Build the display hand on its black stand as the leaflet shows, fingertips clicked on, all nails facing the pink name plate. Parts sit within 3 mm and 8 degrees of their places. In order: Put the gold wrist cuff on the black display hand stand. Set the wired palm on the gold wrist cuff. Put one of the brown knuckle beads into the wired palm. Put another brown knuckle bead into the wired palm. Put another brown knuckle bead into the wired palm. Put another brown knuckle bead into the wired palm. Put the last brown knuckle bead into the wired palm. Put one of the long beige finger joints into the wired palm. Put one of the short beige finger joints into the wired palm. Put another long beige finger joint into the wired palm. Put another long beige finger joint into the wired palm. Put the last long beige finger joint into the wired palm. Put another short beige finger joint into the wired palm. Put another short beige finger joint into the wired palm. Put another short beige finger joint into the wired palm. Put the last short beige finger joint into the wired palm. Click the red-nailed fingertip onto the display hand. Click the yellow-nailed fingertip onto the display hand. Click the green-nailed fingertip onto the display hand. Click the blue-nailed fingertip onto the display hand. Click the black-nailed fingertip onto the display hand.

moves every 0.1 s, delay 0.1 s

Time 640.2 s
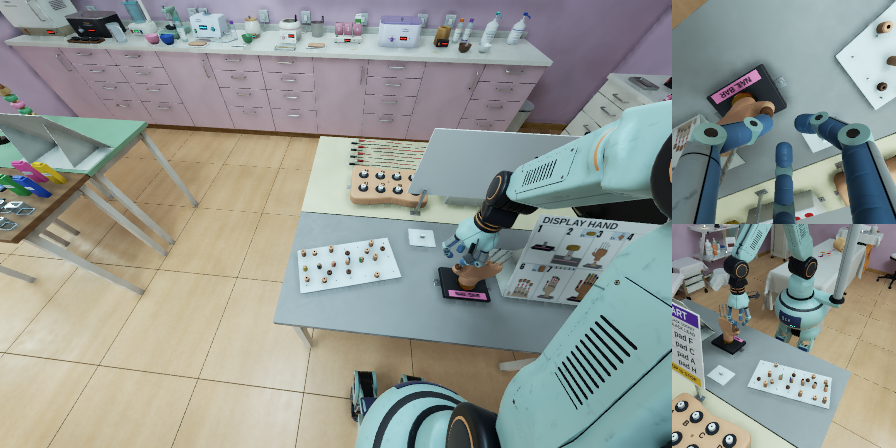C553 R585639331500600500457500590026t500479646i518510646m482511647e564513275

R453520516500493501500
R453520516500492500500
R454520516500492500500
R454520516501492501500
R453520516501491501500
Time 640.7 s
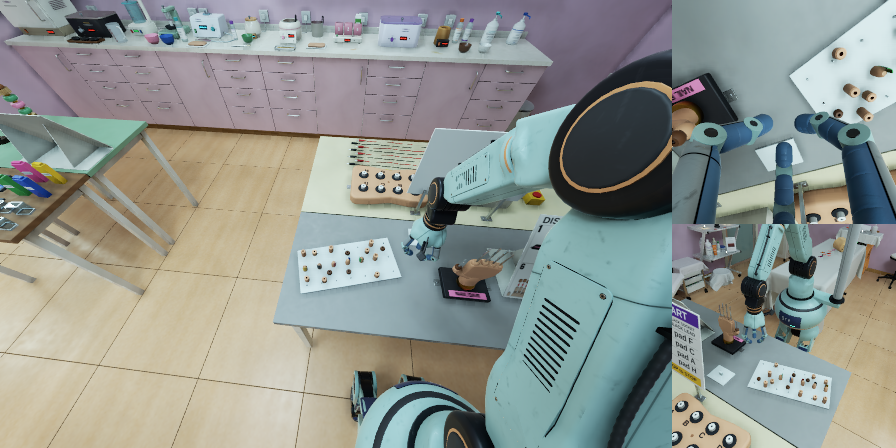C553 R563648338501600499446501584026t500479646i518510646m482511647e556519285

R453520516500491501500
R453520517500491501500
R454520517501492501500
R454520516501492501500
R455519515501493501500
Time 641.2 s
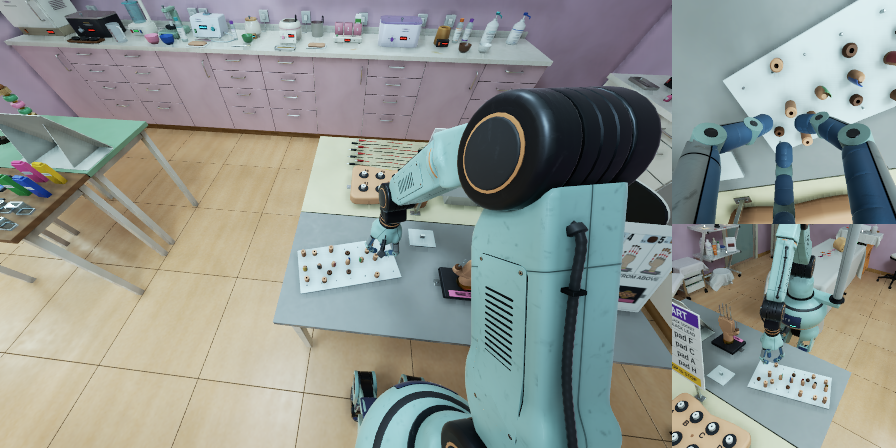C553 R535660348500600500432501573026t500479646i518510646m482511647e544529296

R457518515500494501500
R463516513500495500500
R471513510
R481508506501499501500
R489505503
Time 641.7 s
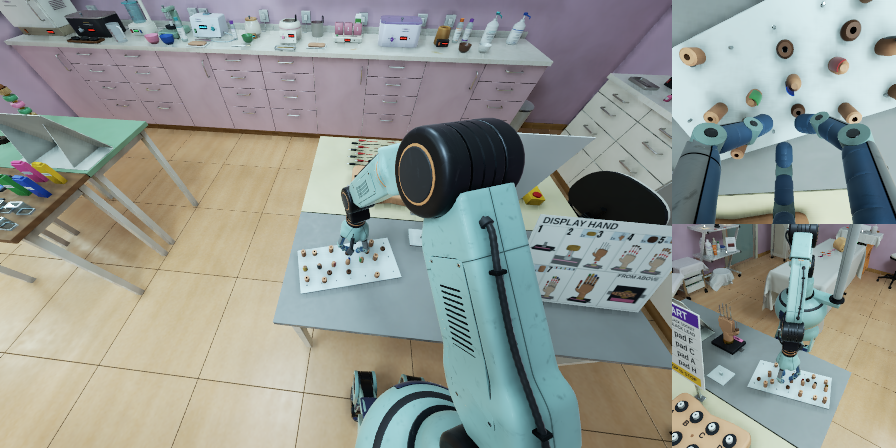C553 R513669355501600500425501566026t500479646i518510646m482511647e532540304

R495502502
hold
hold
hold
R500505499500499500500
R500511498
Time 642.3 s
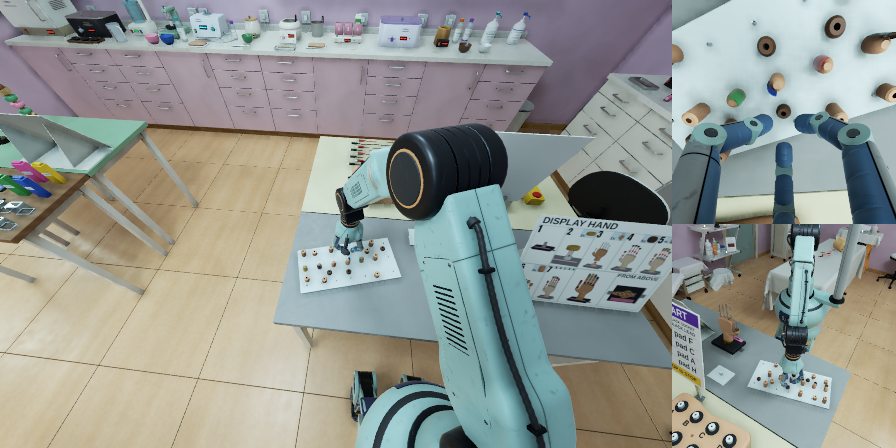C553 R510670356500600500425500566026t500479646i518510646m482511647e531542304

R500517499
R500520500
R500517499
R500511500
R500506500
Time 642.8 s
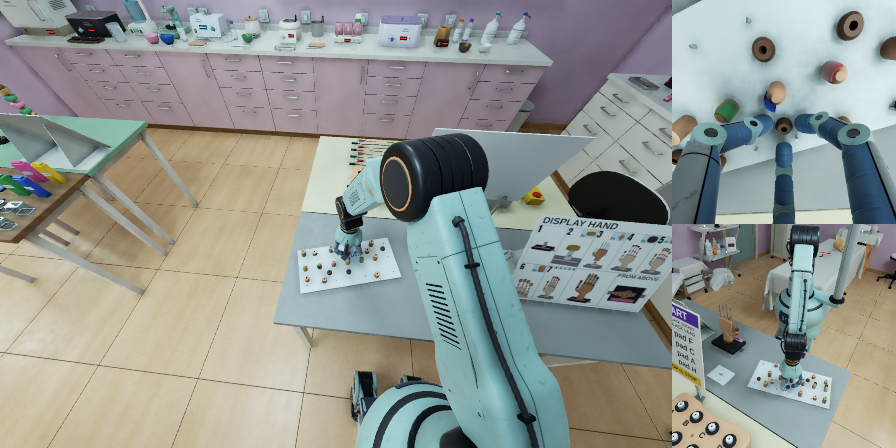C553 R510679356500600500424500565026t500479646i518510646m482511647e530547308

hold
hold
Rt500504501i497498501m505497500
hold
Rt500504500i496498500
Rt500505500i495497500m504497500
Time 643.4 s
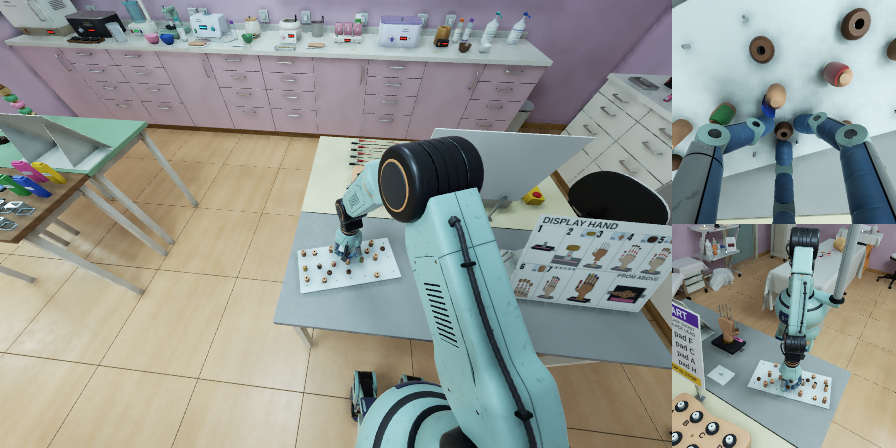C553 R510680356500600500424500565021t500482647i516509647m484509647e529548308

Rt500504499i495497498m505497498
Rt500507497i492496496m509495495
Rt500509495i489494493m511494493
Rt500508496i490495494m510495494
Ri490494494
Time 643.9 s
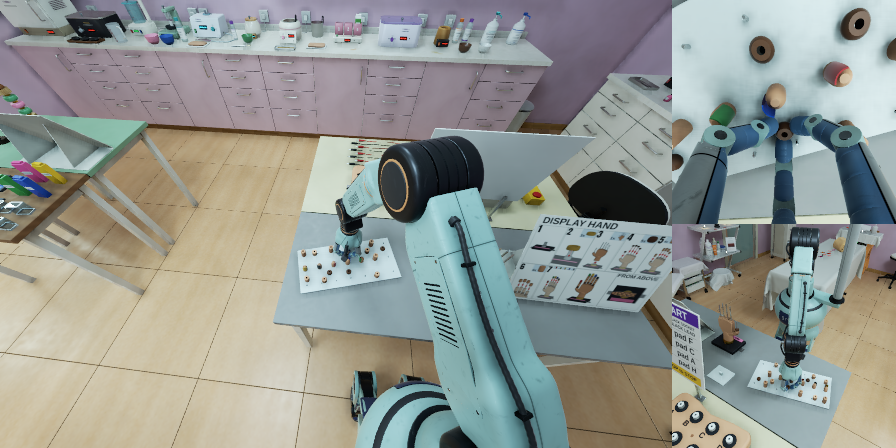C553 R510680356500600500424500565013t500485646i513507646m488507646e529548308

Rm510495495
hold
hold
R500495500
R501489500
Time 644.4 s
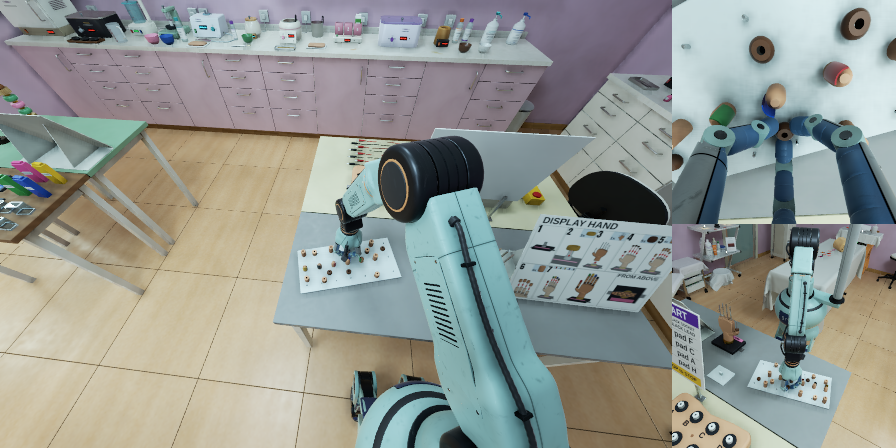C553 R510680356500600500424500565013t500485646i513507646m488507646e529548308

R507480498500499500500
R515474495
R527470492500497500500
R536470490499495500500
R541470489499495500500
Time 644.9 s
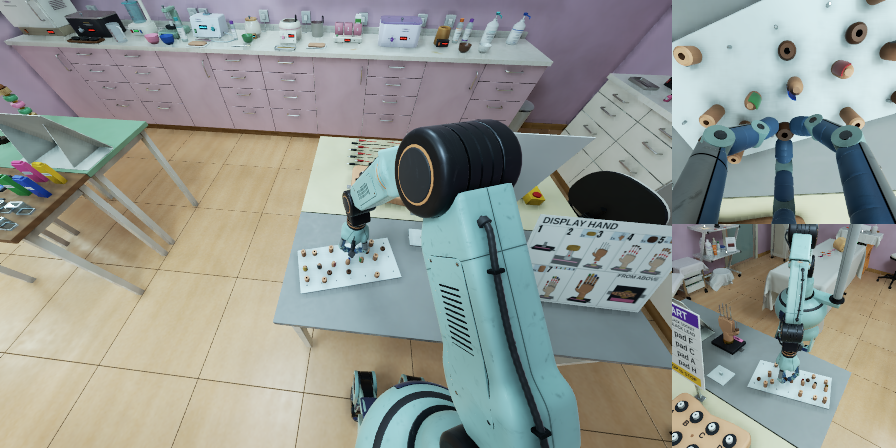C553 R515671354500600501423499564013t500485646i513507646m488507646e535539303

R542470488499494499500
R541470488500493499500
R541470488500493500500
R541470488499493500500
R541469488499493499500
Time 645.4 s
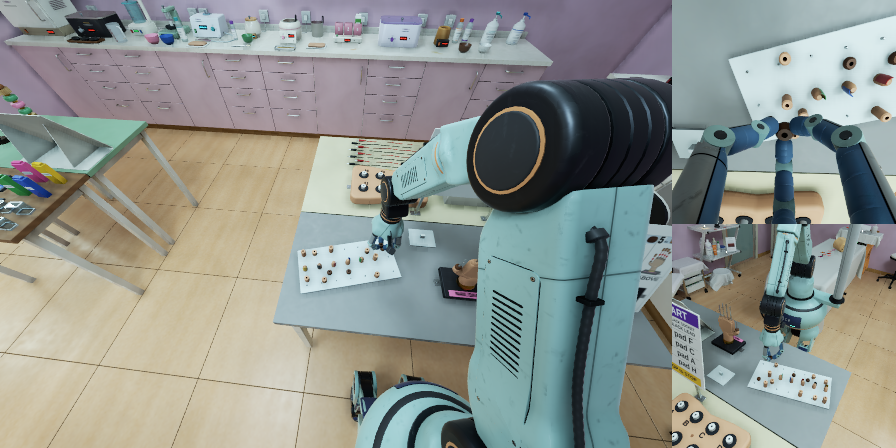C553 R539653348499600501416499554013t500485646i513507646m488507646e547524292

R541470489499492499500
R542470489499492499500
R542470488500492500500
R541469488500492500500
R541470488499492499500
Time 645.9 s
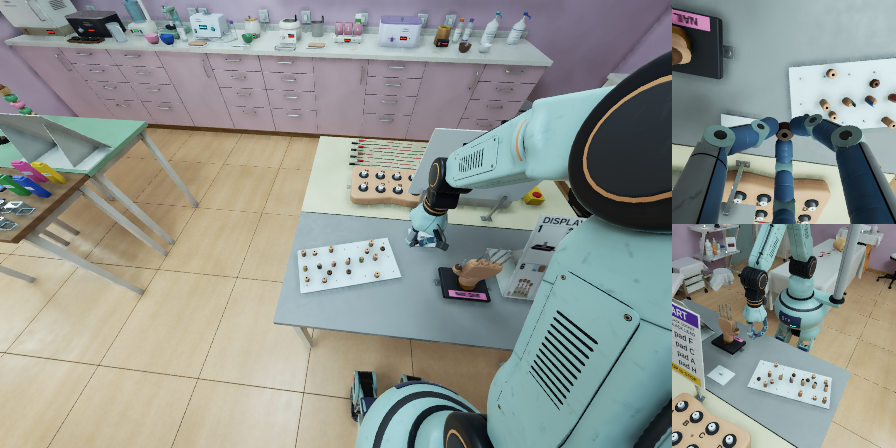C553 R562636341499600500409499541013t500485646i513507646m488507646e557514278

R541470489499492499500
R541470489500492499500
R542471489500492499500
R543474488499493499500
R545476488499493499500
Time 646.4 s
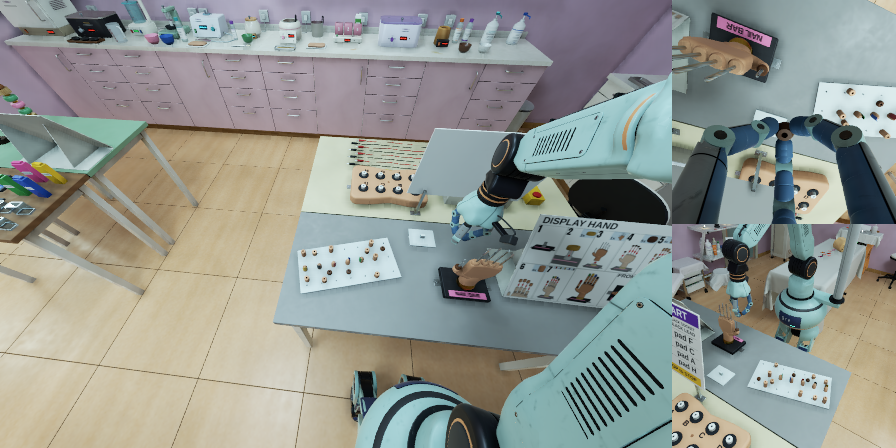C553 R584619335500600501404499526013t500485646i513507646m488507646e561509266

R547481487499493500500
R548486487500494500500
R547498487500495499500
R542510488500495499500
R530520492499496499500
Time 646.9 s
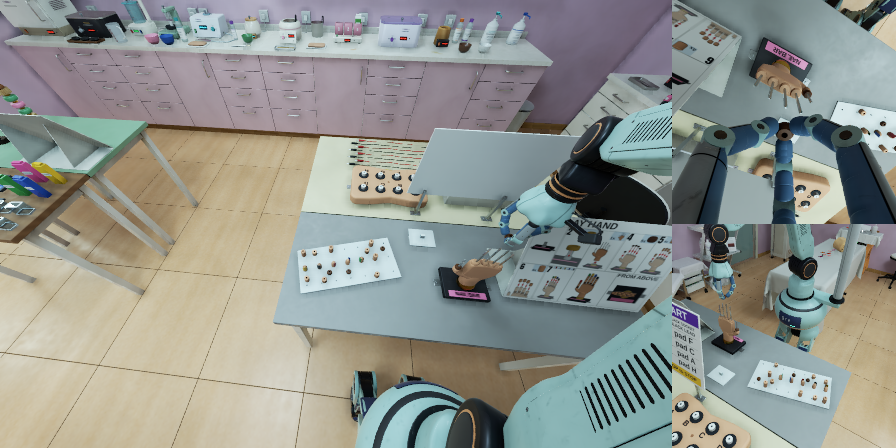C553 R610611328499600500401499515013t500485646i513507646m488507646e567509264

R516524496499498499500
R506521498500499499500
R502513499
R500506500
hold
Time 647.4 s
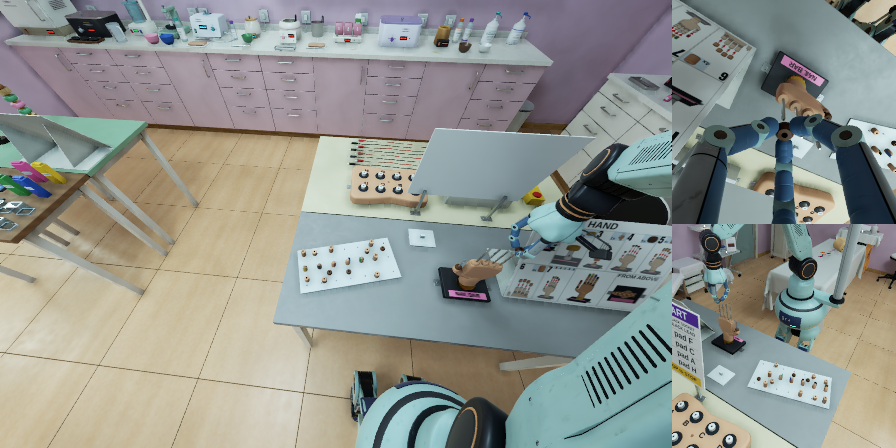C553 R619620325500600500401500511013t500485646i513507646m488507646e573512268

hold
Rt500508496i490495495m510496495
hold
R501504500
R501509501
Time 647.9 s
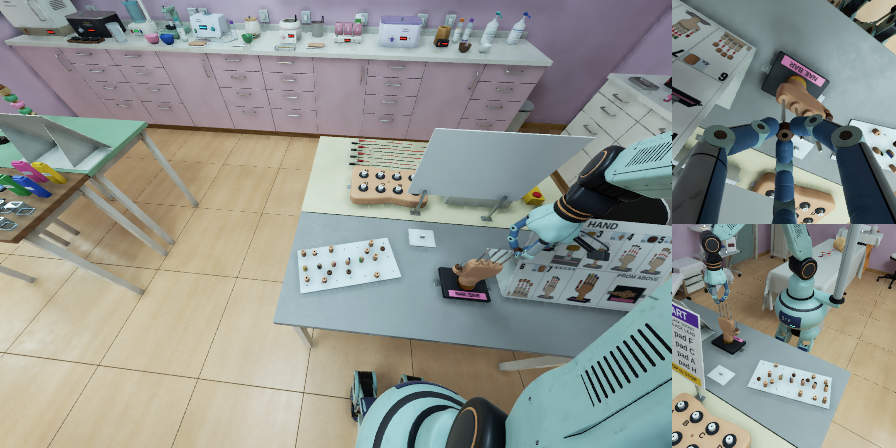C553 R619622325500600500401500511013t500486646i513507646m488508646e573512268

R501512501
R500513500
R500517500
R500523500
R500527500
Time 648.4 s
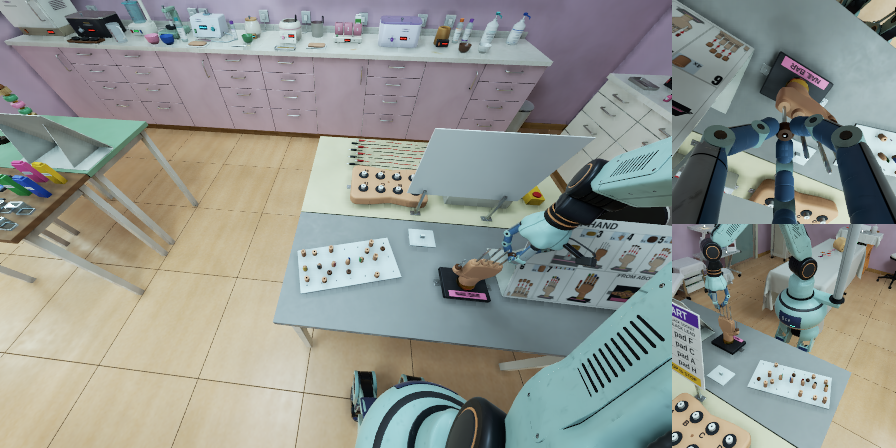C553 R619630326500600500401500511013t500486646i513508646m488508646e576514272

R500528500
R500521500
R500513500t500506497i492496496m507496496
R499506500t500502499i497499499m502499499
Rt500499500i501500500m499501500
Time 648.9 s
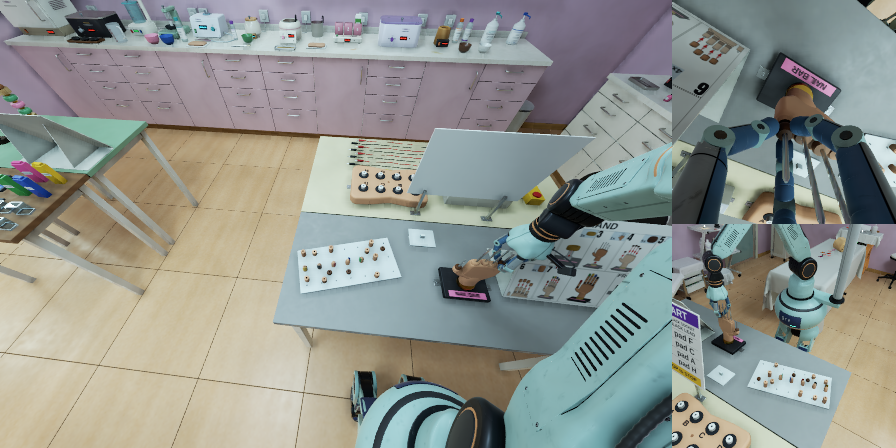C553 R619641325500600500401500511014t500486646i513508646m488508646e579518277

R500500500t500497500i503501500m498502500
R500500500500499500500t500495500i504502500m496502500
hold
hold
Rt500498500m498501500
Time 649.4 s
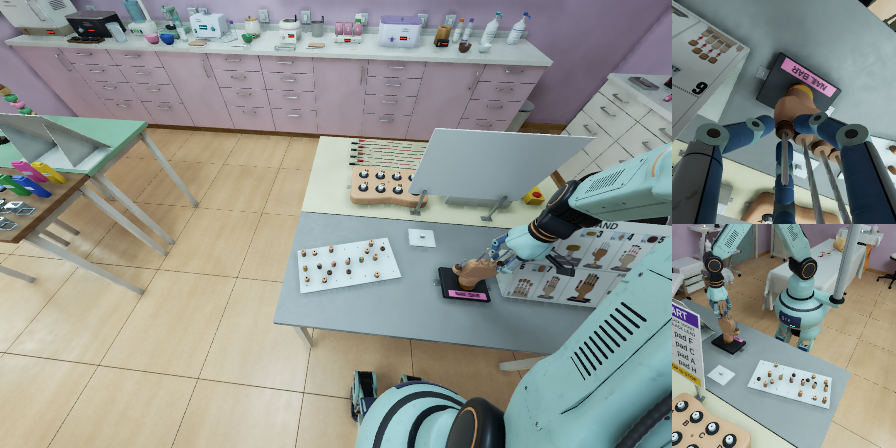C553 R619641326500600500400500510022t500481646i517510646m484510646e579518277

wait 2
Rm499500500
Ri501501500
hold
R500499500
R500495500
R500488500
R501478500
R500467500500501500500
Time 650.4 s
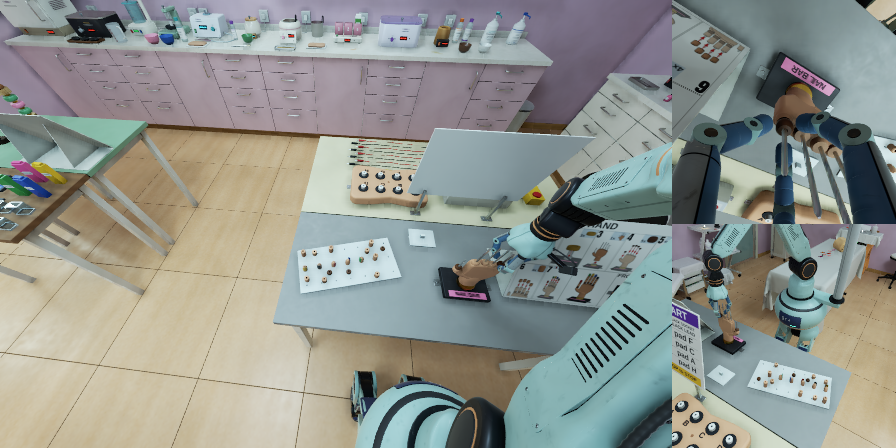C553 R619638325500600500400500510027t500479646i519511646m482511646e578517276

R499457501500503500500
R496452502500506500500
R489454506500510500500
R479462511499515500500
R467479517499519500500
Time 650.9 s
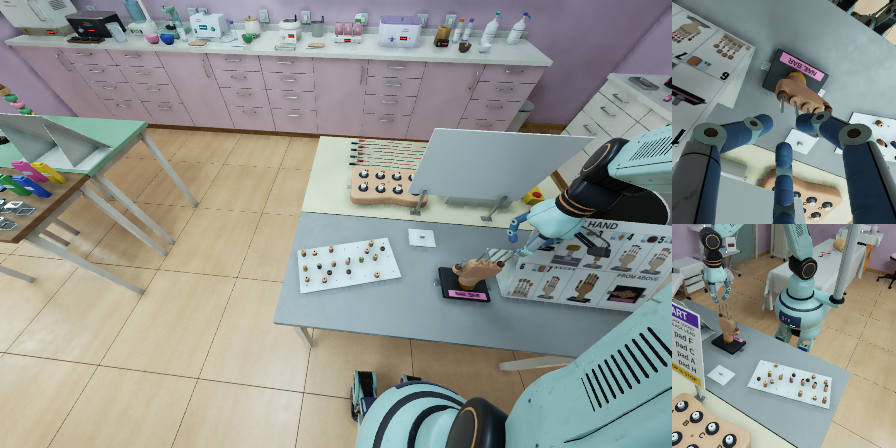C553 R616616327501600501402501519027t500479646i519511646m482511646e571510266

R458496520500522501500
R456511521500524501500
R458521520500526500500
R461529519500528500500
R463533517501529501500
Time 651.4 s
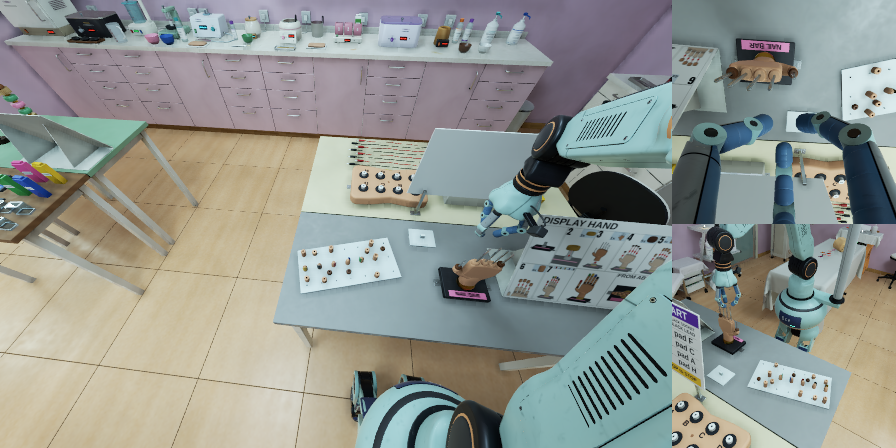C553 R595615337501600499418501558027t500479646i519511646m482511646e564510268

R465536517501530501500
R466538516501530500500
R466538516501530500500
R466538515501530501500
R467537515501529501500
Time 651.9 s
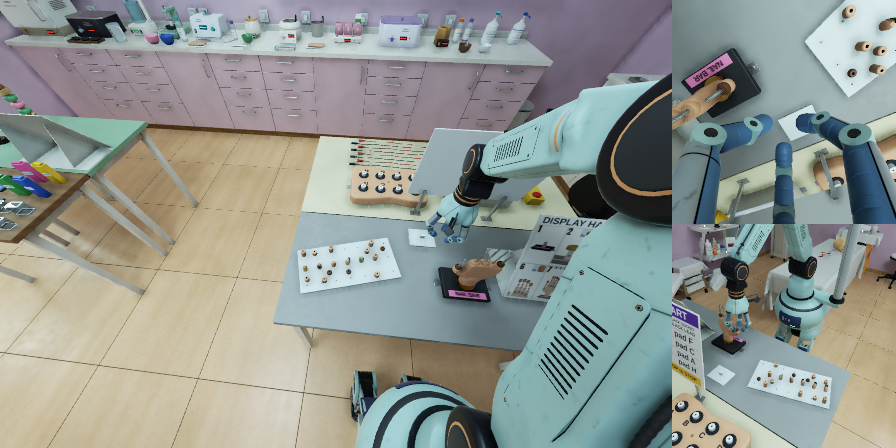C553 R576635346501600500461501592027t500479646i519511646m482511646e561517281

R467537516501528500500
R466538516500527500500
R466537516500525500500
R468536515501522500500
R470535514501519501500
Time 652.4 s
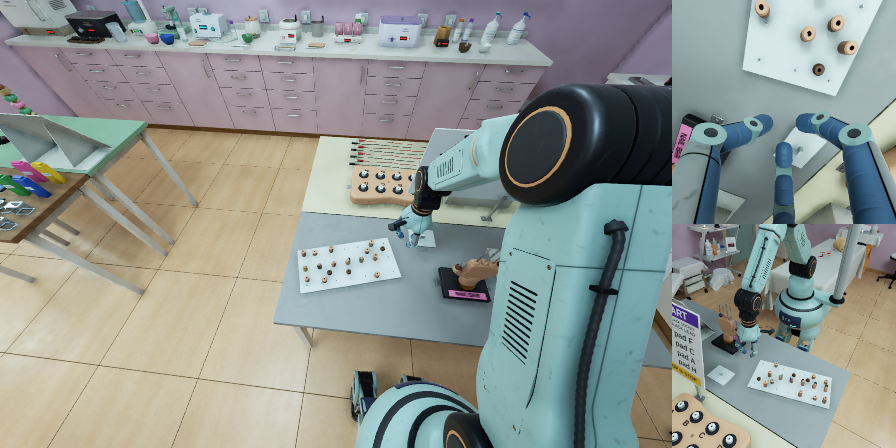C553 R557655354501600499512501599027t500479646i519511646m482511646e555529296

R474529512501514501500
R479523510501510500500
R486515506501505500500
R492510504501502501500
R497504502
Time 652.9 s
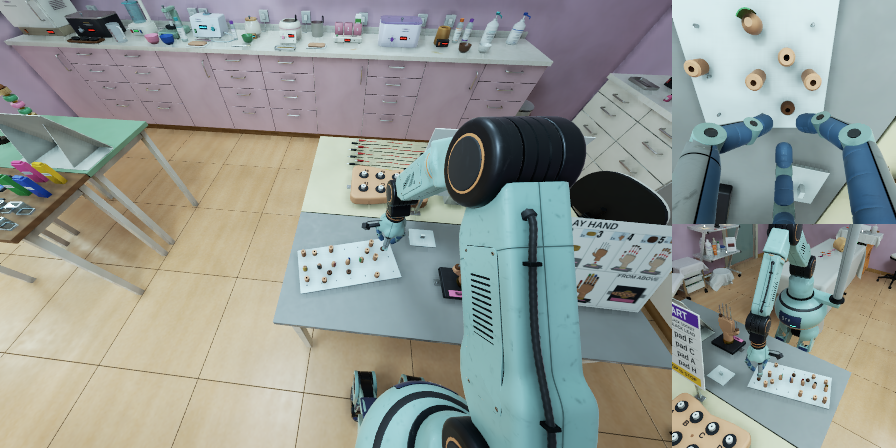C553 R545669360501600499535500594027t500479646i519511646m482511646e549540306

hold
R500500500500500500500
hold
R500501500
R500505500
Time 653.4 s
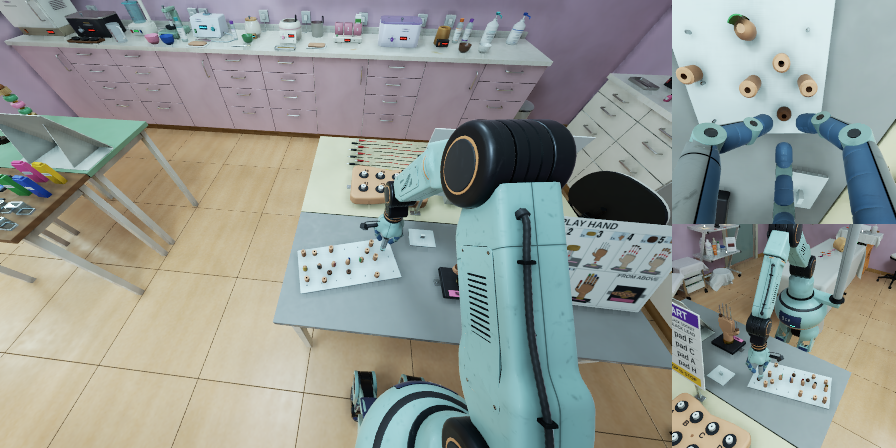C553 R544671361500600500536500593027t500479646i519511646m482511646e549541307

R501510500
R501517500
R500521500
R500517500
R500511500
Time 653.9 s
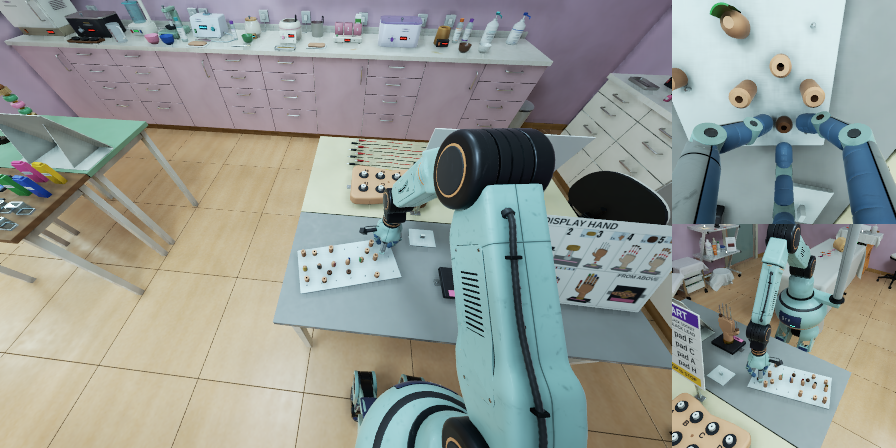C553 R544678361500600500536500593027t500479646i519511646m482511646e548545310

R500505500
hold
hold
Rt500504500i496498500m504498500
hold
Ri496497500m504498500
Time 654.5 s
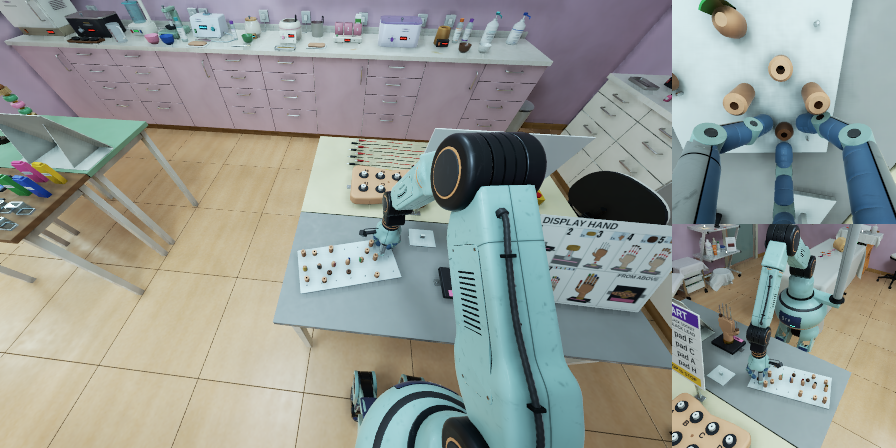C553 R544680361500600500536500593027t500479646i519511646m482511646e548547311

R500501500t500504500i496497500m504498500
Ri496497500m504498500
Rt500500501i499500500m501500500
Rt500502498i495498497m504497497
Rt500506497i491495495m508495495
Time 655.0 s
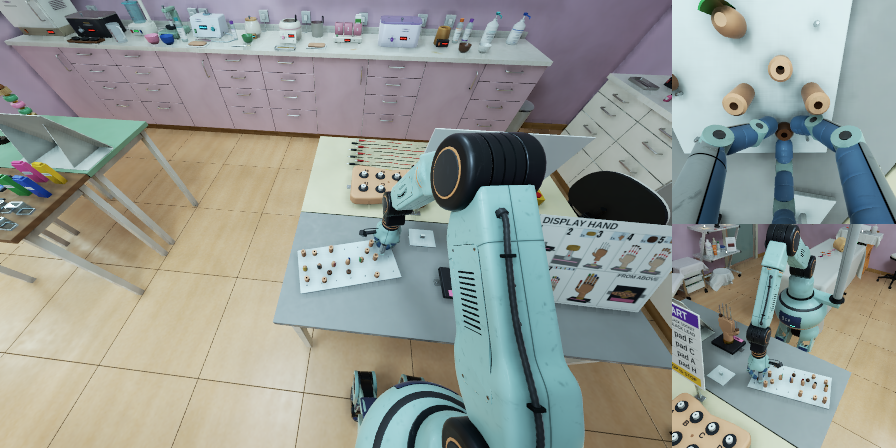C553 R544680361500600500536500593016t500484647i514508647m486508647e548547311

Rt500508496i490494494m510494494
Rt500507497
hold
hold
R500495500i491496496
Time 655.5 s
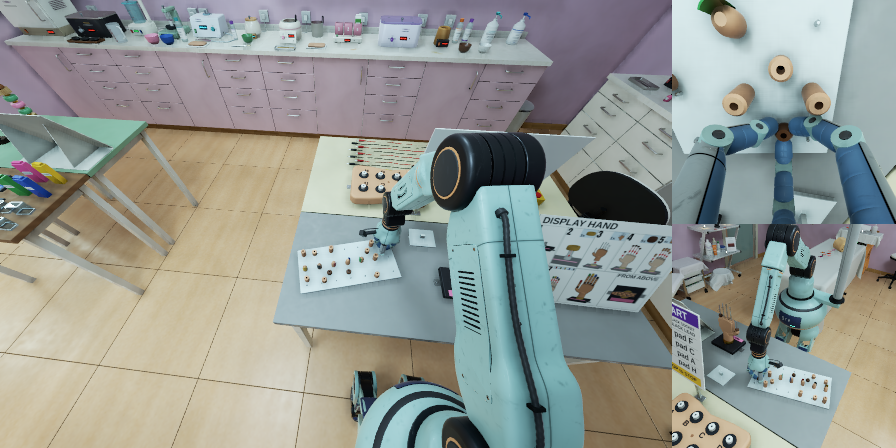C553 R544681361500600500536500593013t500485646i513507646m487507646e548547311

R501489500
R505480498500498500500
R510472495500496500500
R519467489500494500500
R527464484500491500500
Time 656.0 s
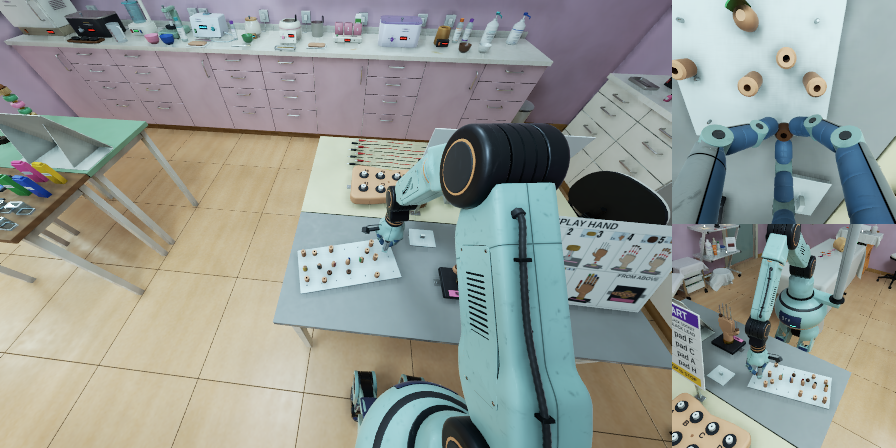C553 R545674360500600500534500594014t500485646i513507646m487507646e550541307

R530463482499488500500
R531464482499487500500
R531464482499486500500
R530464482499485499500
R531463482500484499500
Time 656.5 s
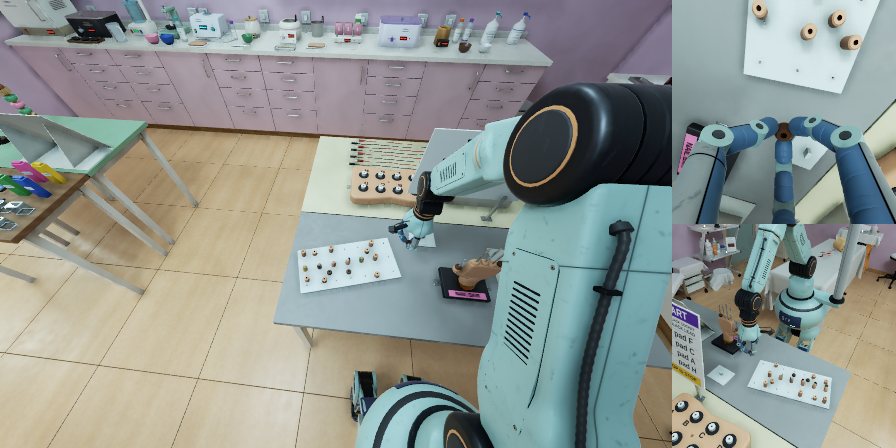C553 R560655351500600500515500599014t500485646i513507646m487507646e558525293

R531464482500484500500
R531464483499484500500
R531464483499484500500
R532464482499485499500
R533466481499486499500
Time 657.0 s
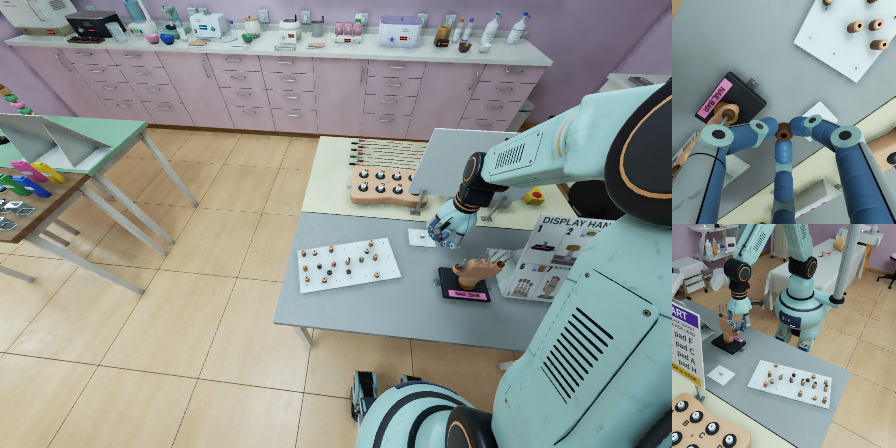C553 R579633341499600501482499598014t500485646i513507646m487507646e562514277

R533471481499488500500
R533476481499490500500
R530483483499493499500
R525490486500495499500
R518496490500497500500
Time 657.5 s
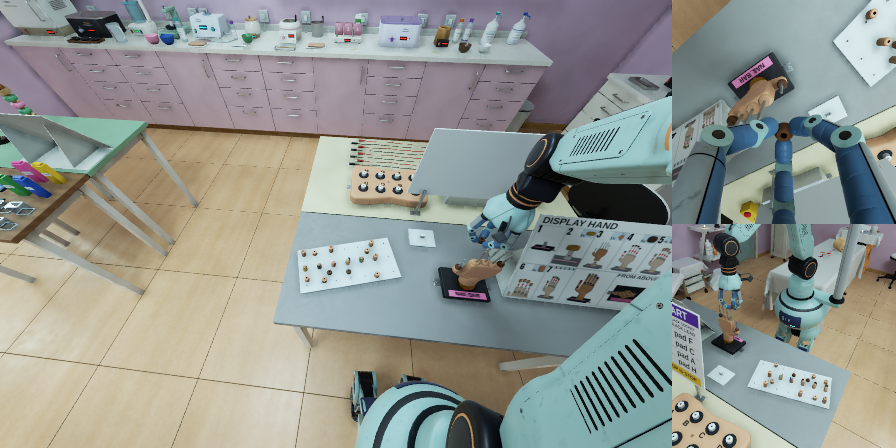C553 R596618330500600500462500592014t500485646i513507646m487507646e564509265

R511499494
hold
hold
R500500500
hold
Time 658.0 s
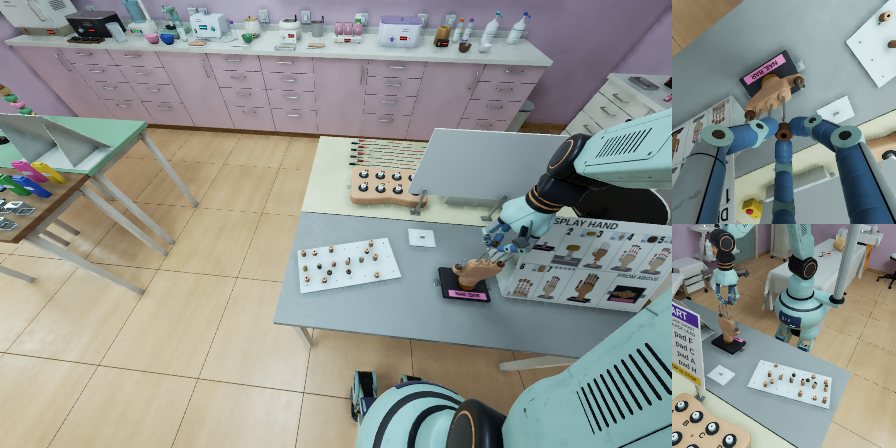C553 R602617327500600500459500591014t500485646i513507646m487507646e565508264

R500501500
R499504499
R499507499i492495496m509495496
R500509499
R500511500
R500513500
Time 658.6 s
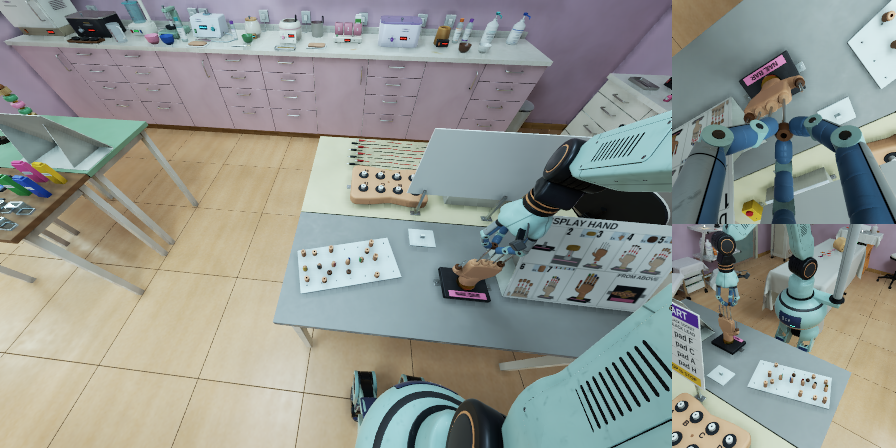C553 R602620327500600500459500591014t500485646i513507646m487507646e566509265

R500516500
R500522500
R500526500
R500526500
R500523500
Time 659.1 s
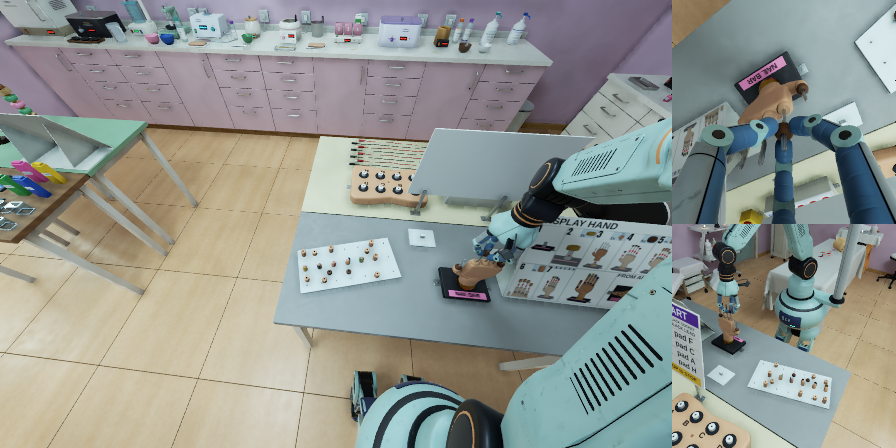C553 R602630327500600500459500591014t500485646i513507646m487507646e569512270

R500517500
R500510500t500506497i494497497m507496497
Rt500502499i498499499m502499499
R500501500t500499500i501501500m499500500
Rt500497500i503501500m497501500
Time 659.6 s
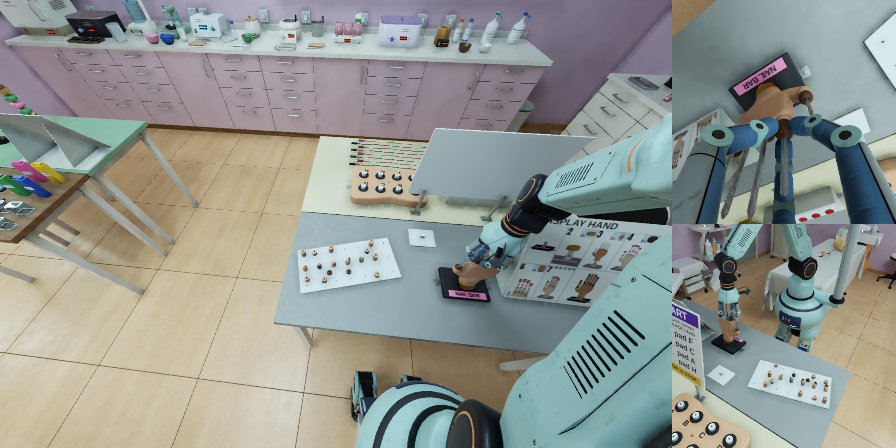C553 R602638327500600500459500591014t500485646i513507646m487507646e571514274

Rt500496500i503502500m497502500
hold
Ri502502500m497502500
Rt500498500i502502500
hold
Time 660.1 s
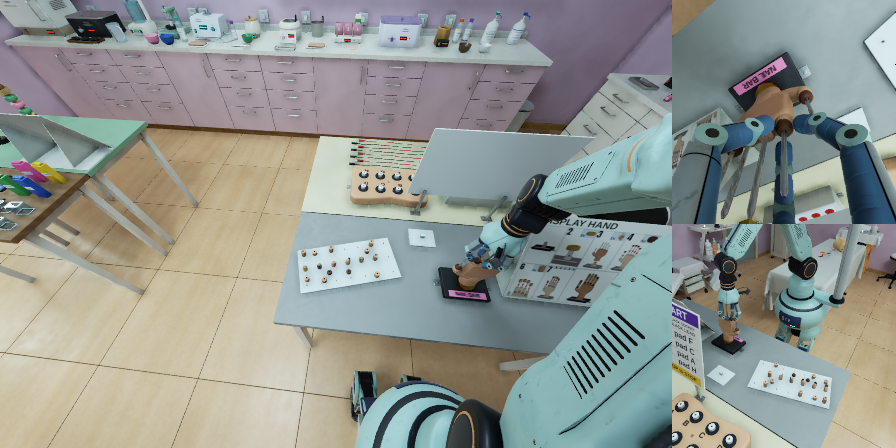C553 R602638327500600500459500591024t500480646i517510646m483510646e571514274

Rt500499501
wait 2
R500495500
R500488500
R500477500
R500468500
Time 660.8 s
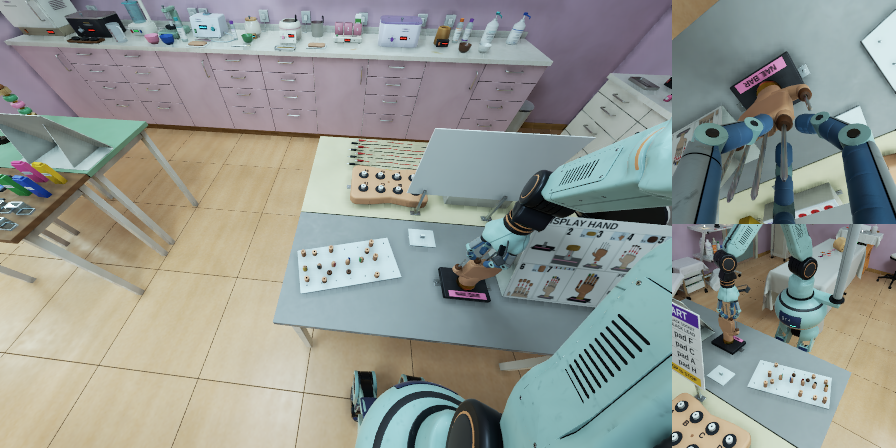C553 R602636327500600500459500591026t500479647i518510646m482510646e570513273

R500466500
R498470500
R492481501500498500500
R483495503500495500500
R473509504499492500500
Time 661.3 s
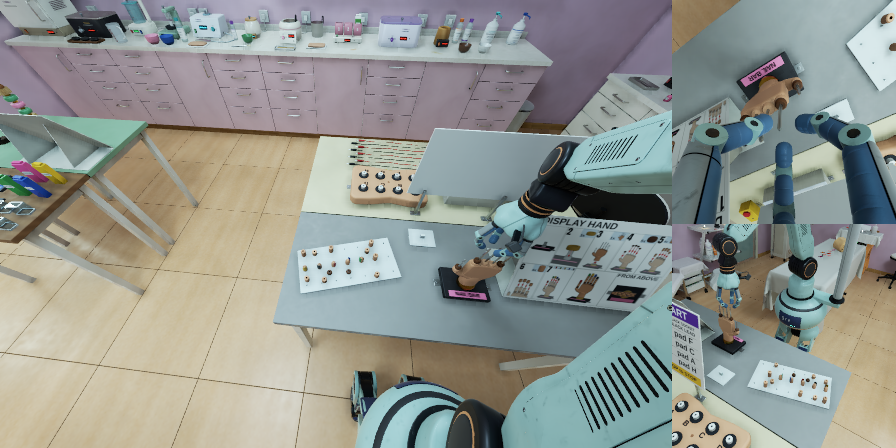C553 R600620327500600501458499591026t500479647i518510646m482510646e565509265

R464519504499489500500
R458525504500484500500
R455526505501481501500
R454526505500479501500
R454527505500477500500
